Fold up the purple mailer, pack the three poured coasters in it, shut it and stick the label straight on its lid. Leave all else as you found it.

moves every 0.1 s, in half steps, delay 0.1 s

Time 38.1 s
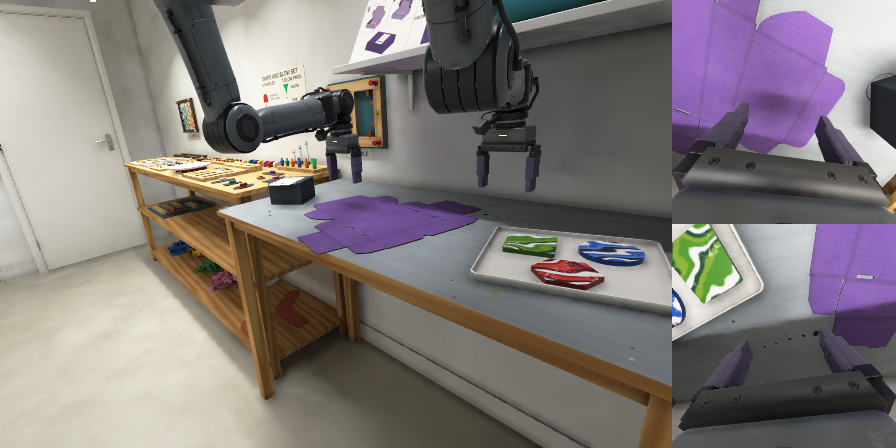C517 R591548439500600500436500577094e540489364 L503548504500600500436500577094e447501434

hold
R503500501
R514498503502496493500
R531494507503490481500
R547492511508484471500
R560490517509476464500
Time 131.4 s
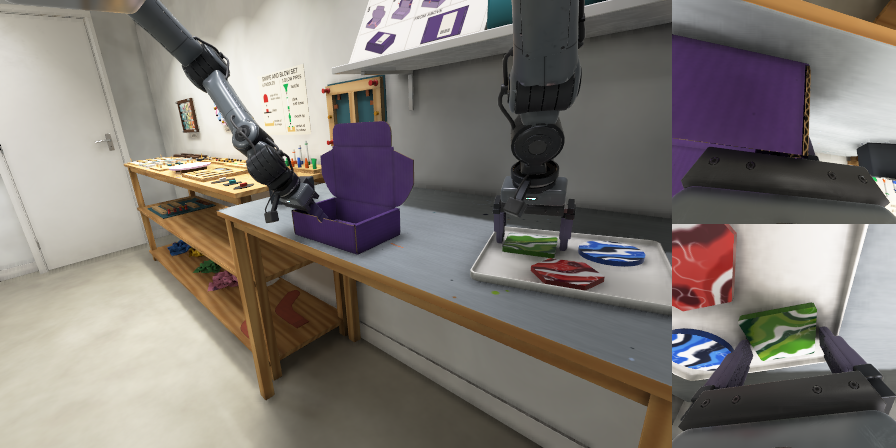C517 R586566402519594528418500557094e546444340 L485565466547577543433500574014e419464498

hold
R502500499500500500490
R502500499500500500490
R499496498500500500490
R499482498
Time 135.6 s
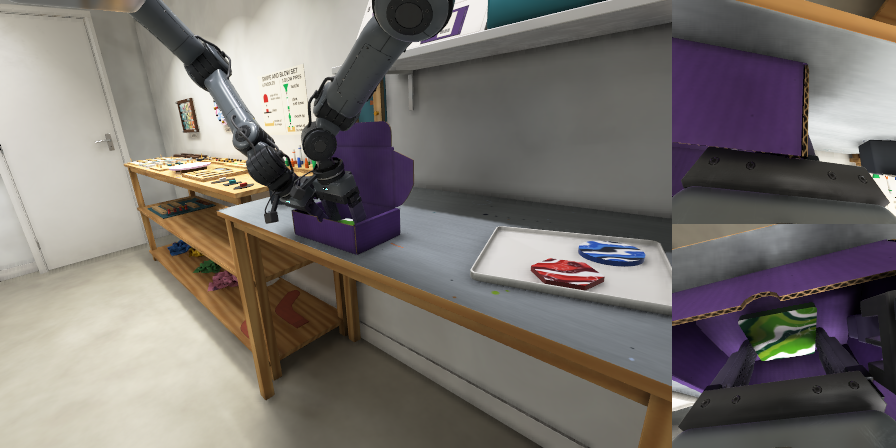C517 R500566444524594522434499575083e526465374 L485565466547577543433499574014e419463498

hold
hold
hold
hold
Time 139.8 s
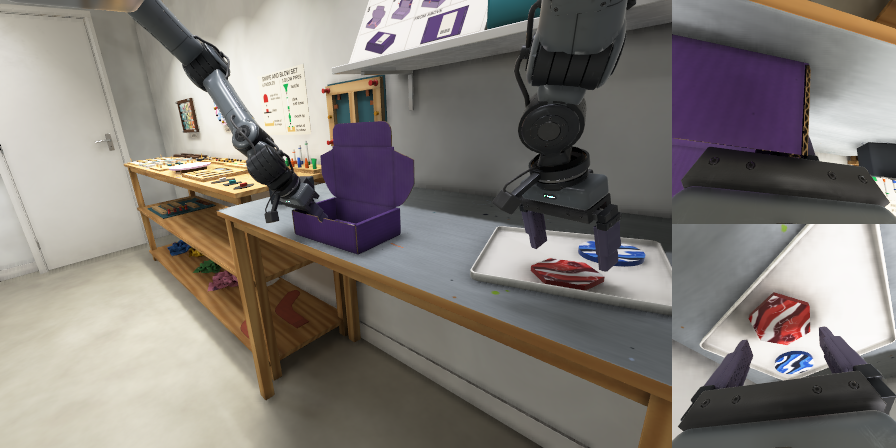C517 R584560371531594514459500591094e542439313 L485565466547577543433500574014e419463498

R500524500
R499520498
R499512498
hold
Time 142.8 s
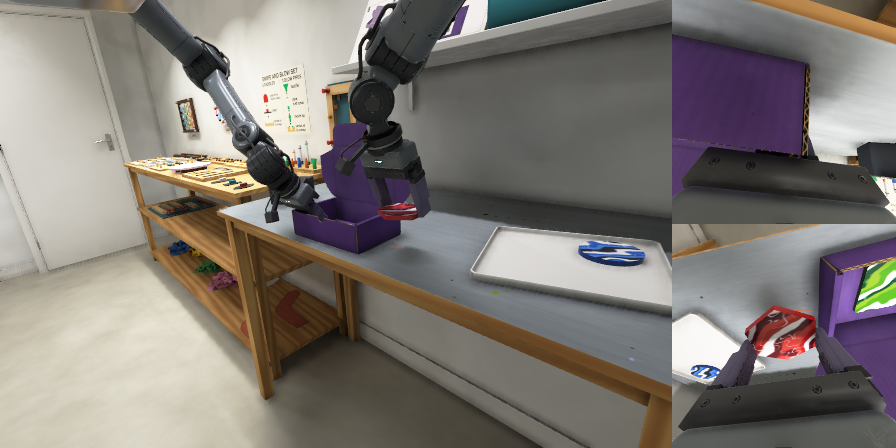C517 R524546413526594523435500576082e543449340 L485565466547577543433500574014e419463498

R434500578e477538593
R436500577e469536596
R433504576e462534595
R437506574e457532588
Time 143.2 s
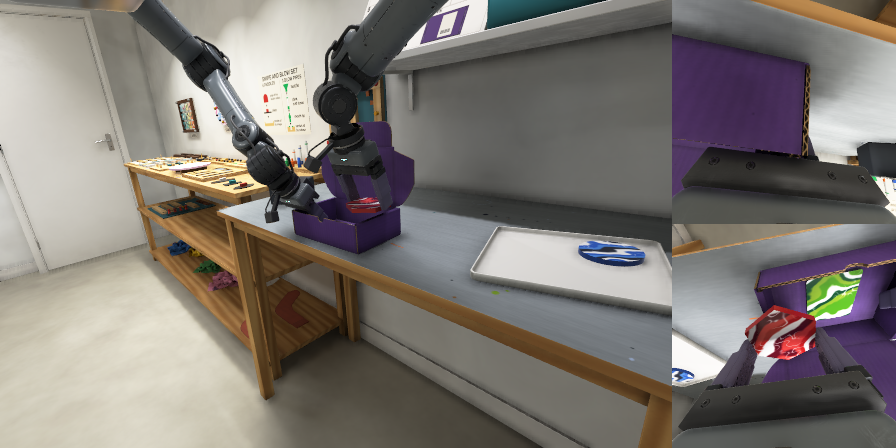C517 R512546429526594523434500575082e539456355 L485565466547577543433500574014e419463498

R449506561e461524569
R466508544e470514549
R482506524
R493504509
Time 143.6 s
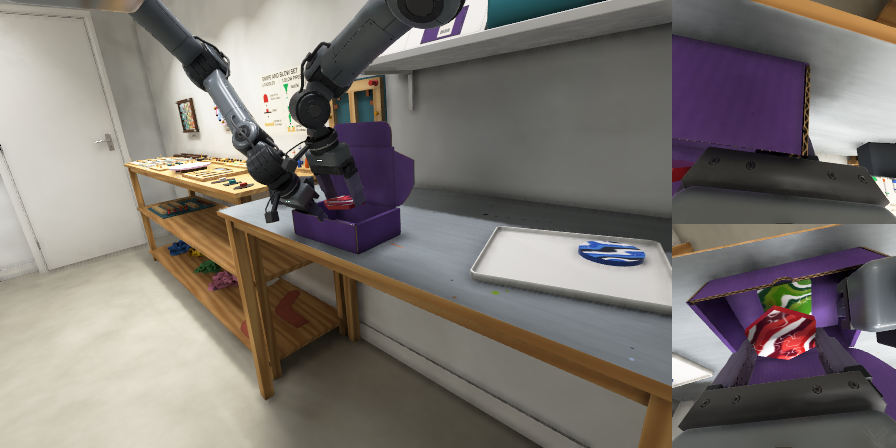C517 R500547442526594523434500575082e530461371 L485565466547577543433500574014e419463498

R499502503
hold
hold
hold
R502524499
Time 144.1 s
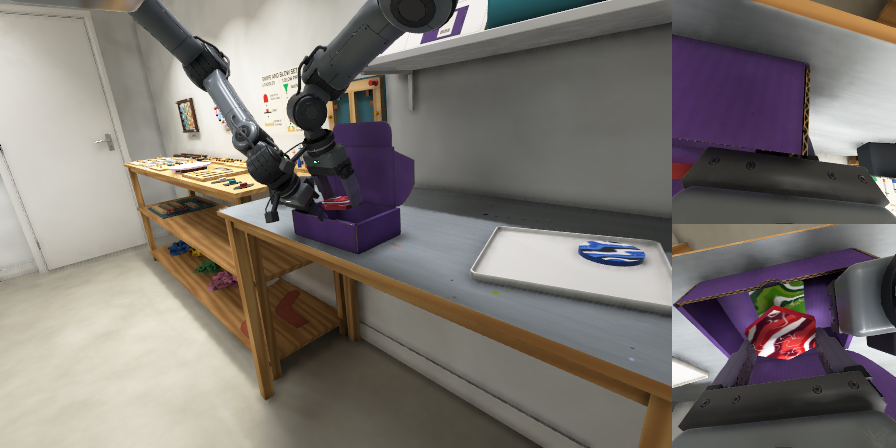C517 R499548444526594523434500575082e529461373 L485565466547577543433500574014e419463498

R505550502500498500500
R503560501
R500556500e491508504
R497544499e493506505
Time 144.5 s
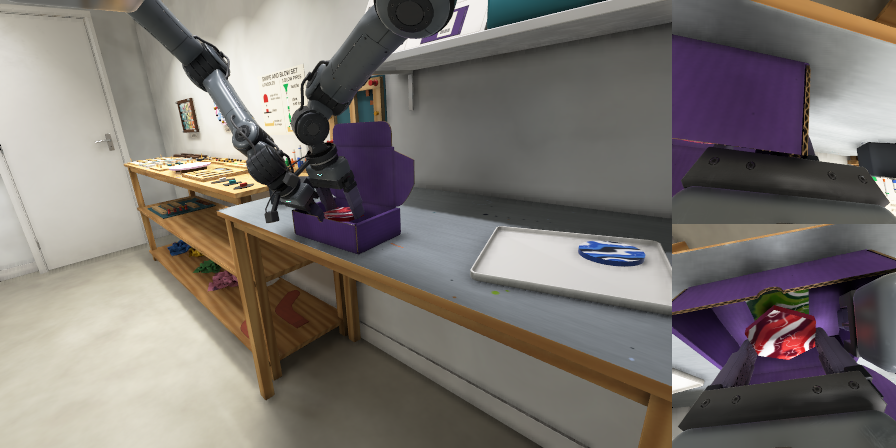C517 R500558444526594523433500574082e527464373 L485565466547577543433500574014e419463498

R500528500e495504504
R499516498
R499508498500500500512
hold
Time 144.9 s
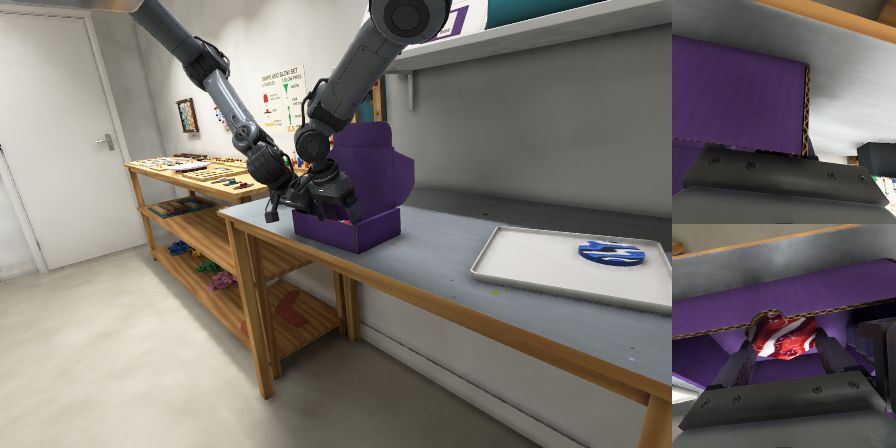C517 R500564444526594523433500574082e526464373 L485565466547577543433500574014e419463498

hold
hold
hold
hold
hold
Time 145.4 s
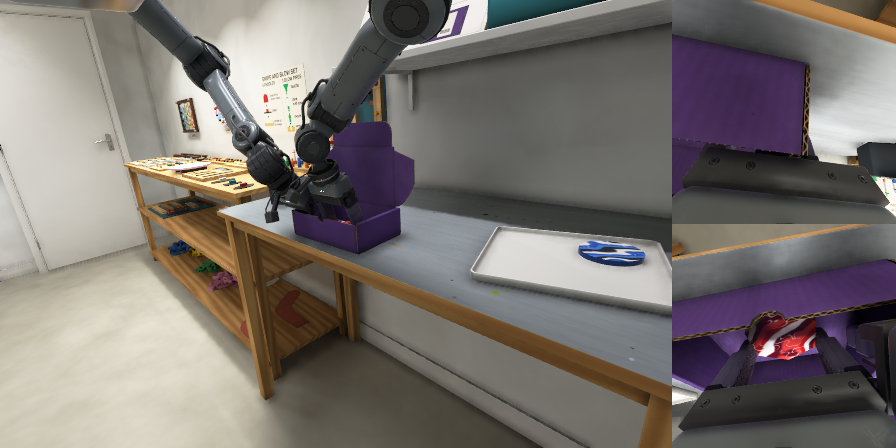C517 R500564444526594523433500574087e526464373 L485565466547577543433500574014e419463498

hold
R496500501
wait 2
R496474500
R495444498
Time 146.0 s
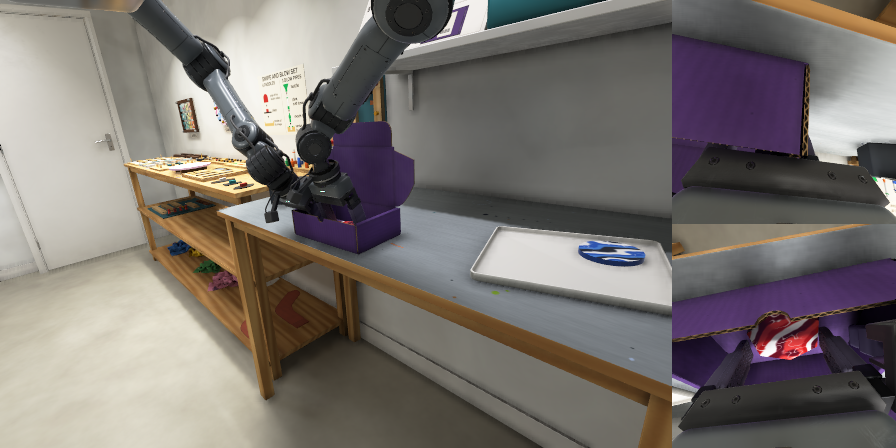C517 R501564444525594523433500574093e527464373 L485565466547577543433500574014e419463498

R502422488e520484486
R517418472e531476475
R541442447e541472447
R559472427e545470422
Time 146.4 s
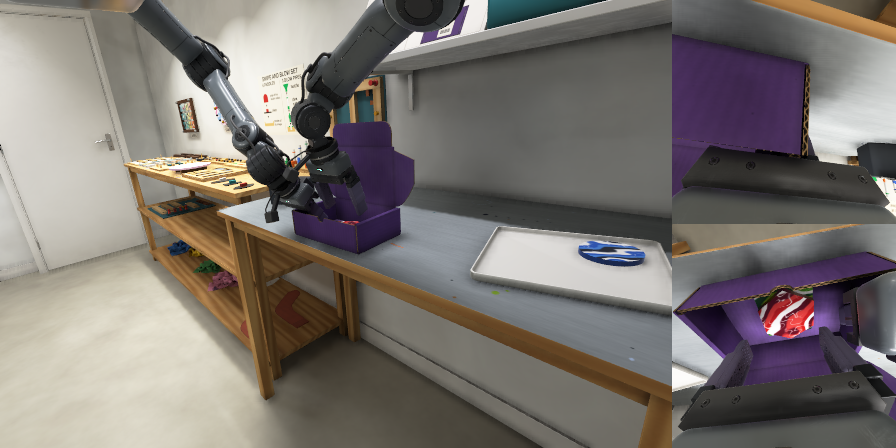C517 R502550441526594523433500574094e531461369 L485565466547577543433500574014e419463498

R568490417498502501500e544468410
R569498419500504500500e536466406
R570500421500506500500e530464407
R570502421500506500500e522462408
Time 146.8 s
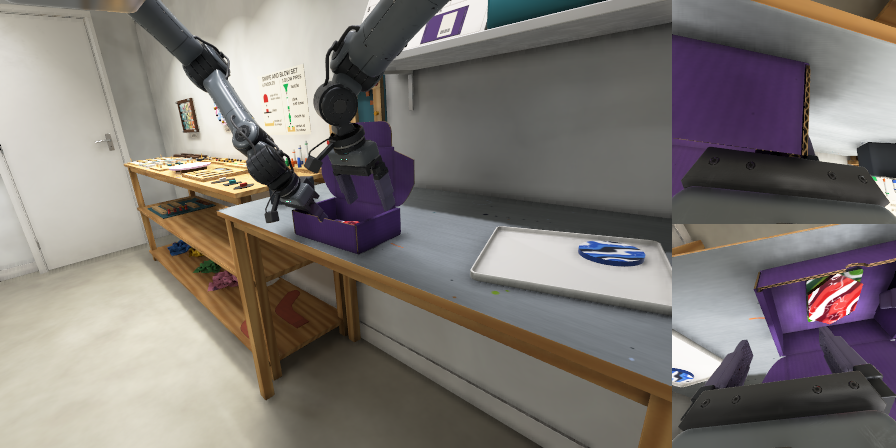C517 R515546424526594523434500575094e540454350 L485565466547577543433500574014e419463498

R572502422500504500500e513462409
R574502426500504500500e509460415
R582502435500506500500
R588502446500506500500
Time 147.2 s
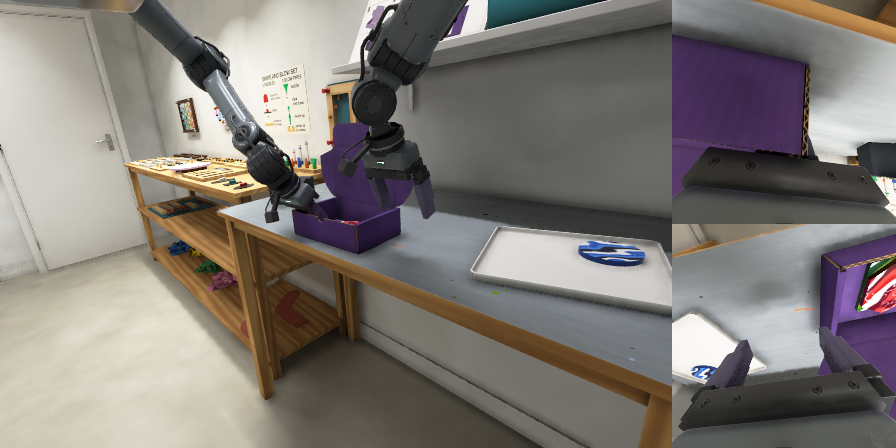C517 R531546407527594522437500578094e544445330 L485565466547577543433500574014e419463498

R595504458500504500500
R600504469500504500500
R601502477500506500500e504478488
R601502479500506500500
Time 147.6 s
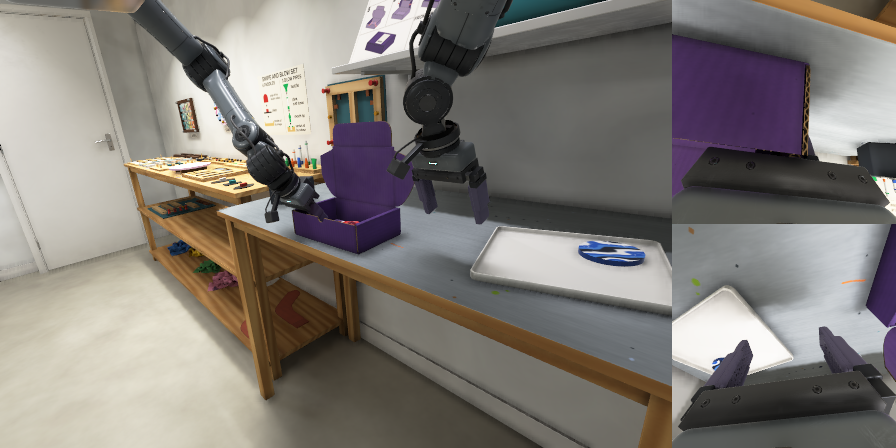C517 R555547397527594520441500580094e544438319 L485565466547577543433500574014e419463498

R603504479500504500500
R601504477500504500500
R601502479500506500500
R602502481500506500500
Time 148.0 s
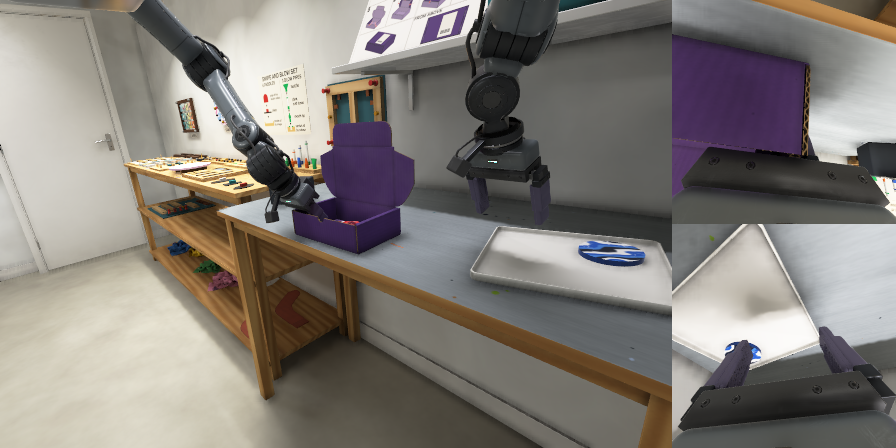C517 R577548393528594520444500583094e545437320 L485565466547577543433500574014e419463498

R601504479499506498500e508498527
R601504479499504498500
R601506479500502500500
R595512480500502500500
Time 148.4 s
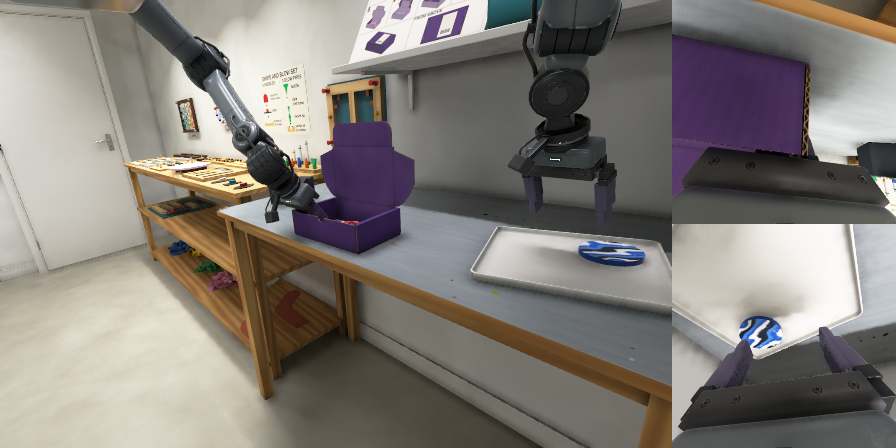C517 R597549389529594518446500584094e546437325 L485565466547577543433500574014e419463498

R567524484
R535532491
R513528495
R504514499
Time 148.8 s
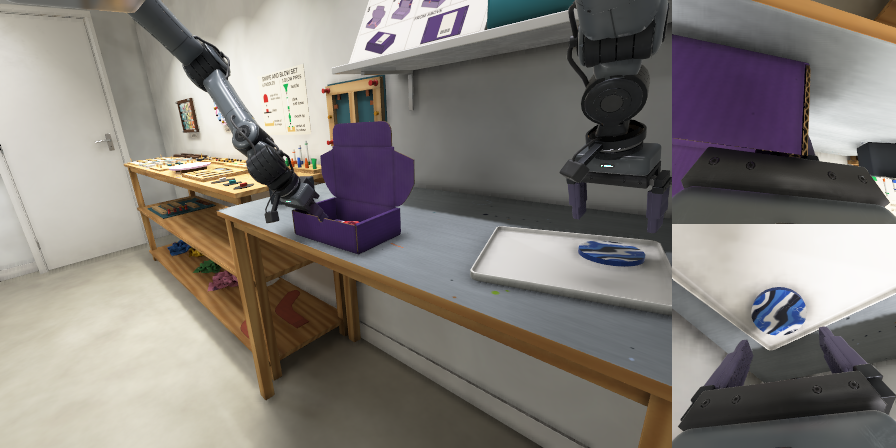C517 R612553386529594518447500585094e546442335 L485565466547577543433500574014e419463498

hold
R499502498
hold
hold
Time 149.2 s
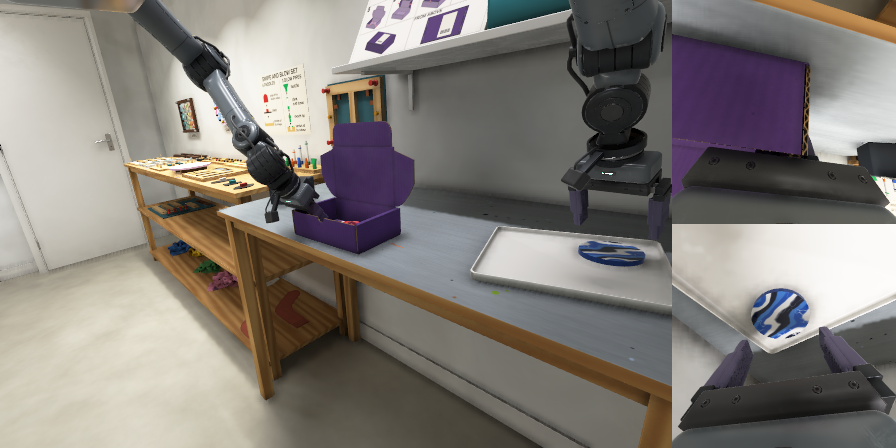C517 R612555386529594518447500585094e545444336 L485565466547577543433500574014e419463498

R499520498
R499538496
R497540497
R501530497
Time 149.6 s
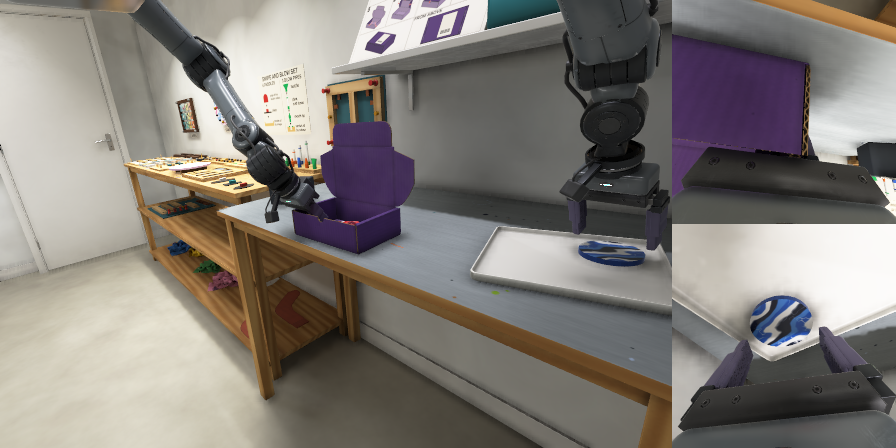C517 R612561386529594518447500585094e544447339 L485565466547577543433500574014e419463498

R502524499
R499522498
R499512498
hold
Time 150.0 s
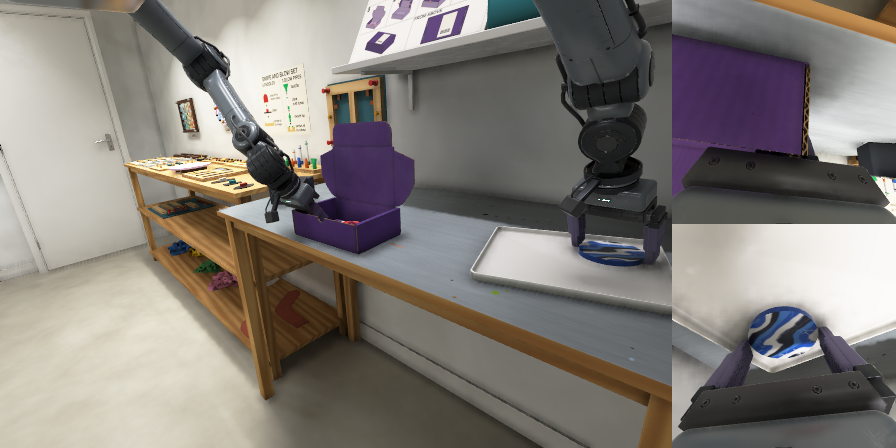C517 R612566385529594518447500585094e542452344 L485565466547577543433500574014e419463498

hold
R499500498500502500460
R499500498500502500460
R499500498500500500460
hold
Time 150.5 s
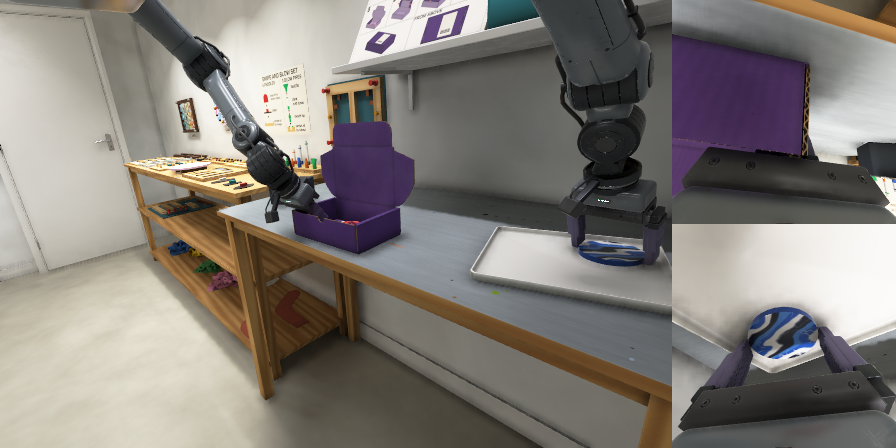C517 R612566385529594518448500585094e542451344 L485565466547577543433500574014e419463498

R500500500500500500460
R500500500500500500490
R500490500500500500490
R501474497500500500490
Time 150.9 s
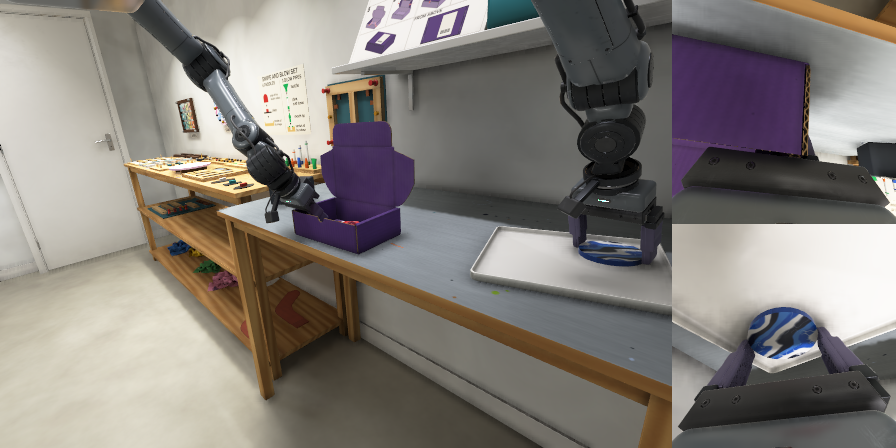C517 R612566386529594518447500585088e542451343 L485565466547577543433500574014e419463498

R489452500e519456456
R465432505
R437438510500496500500
R412462516500494500500
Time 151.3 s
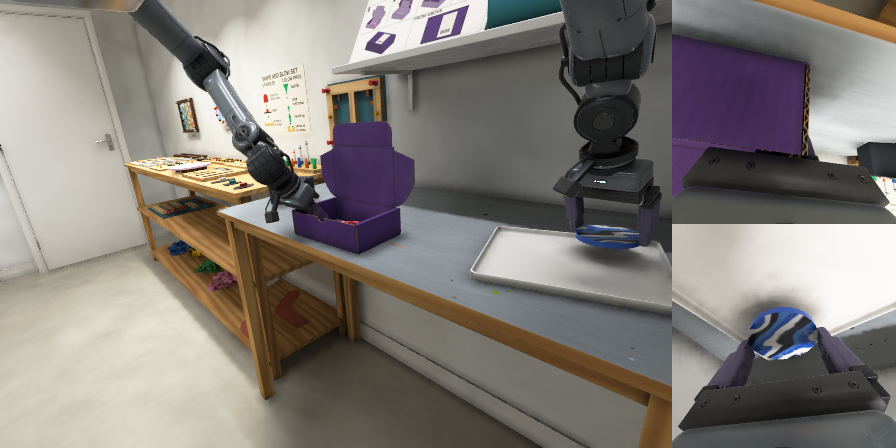C517 R609556386530594518448500585088e545443334 L485565466547577543433500574014e419463498

R396482520501494502500
R392490521499494503500e497486465
R392492521498494501500e497490475
R392492521500494500500e495498483
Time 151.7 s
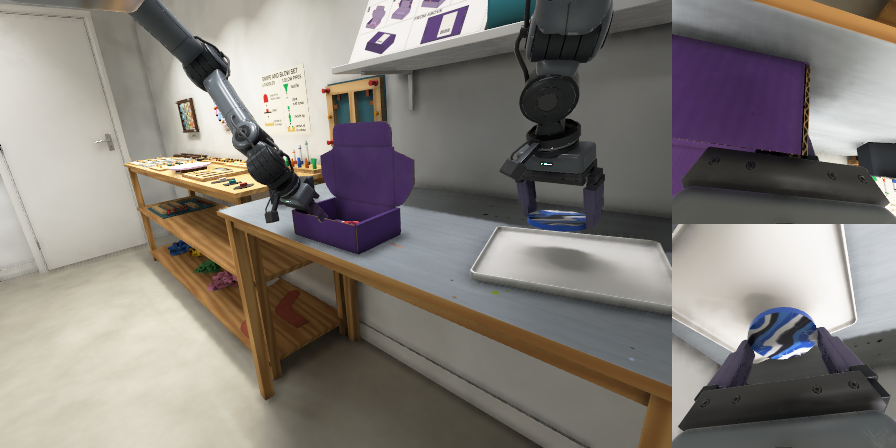C517 R585550391528594519443500582088e545437321 L485565466547577543433500574014e419463498

R393492518501492502500e495502487
R392494521501492502500e497504493
R394494520500494500500
R394492520500494500500
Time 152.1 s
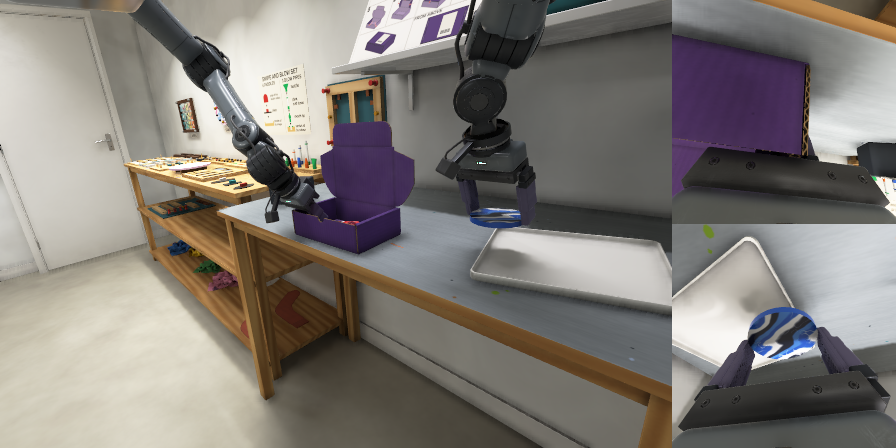C517 R564548395527594521440500580088e544438319 L485565466547577543433500574014e419463498

R394492525500494500500
R397494532500494500500
R402494547500494500500e503526551
R411496559500492500500e502530570
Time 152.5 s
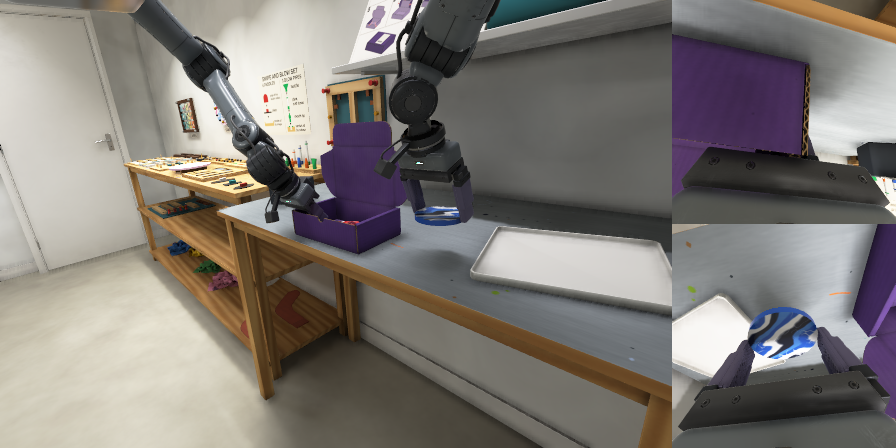C517 R538546402527594522436500577088e544443325 L485565466547577543433500574014e419463498

R420498570e497536585
R425500577e491542596
R429500582e482544602
R429500582e472542603
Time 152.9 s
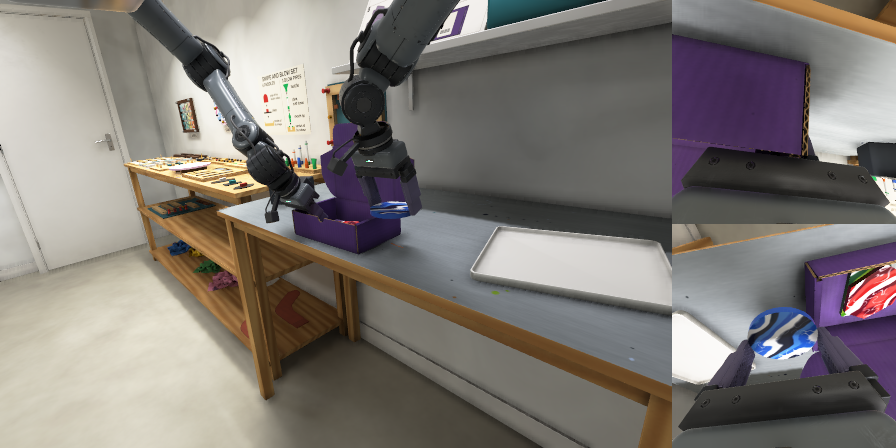C517 R521546418526594523434500575088e542452345 L485565466547577543433500574014e419463498

R429502582498500501500e465540602
R429504582e456536601
R439506574e457528586
R454508557e462520562
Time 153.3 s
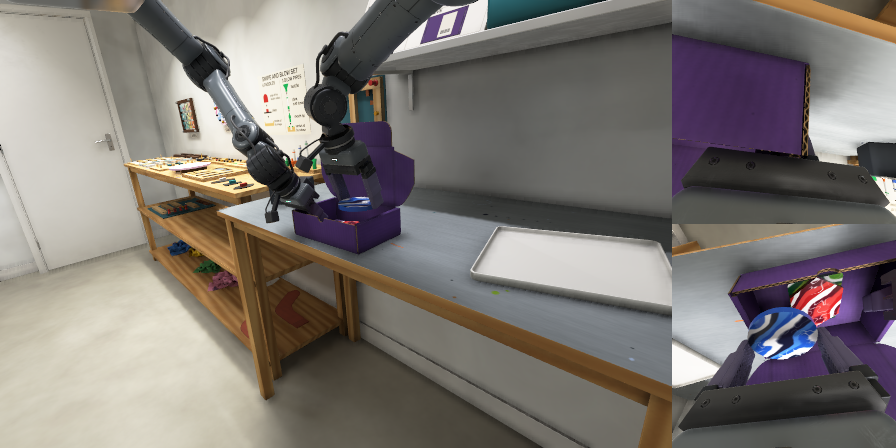C517 R507546435526594522433500575088e535458362 L485565466547577543433500574014e419463498

R471510535e476512537
R486504519
R496500506
R500500500
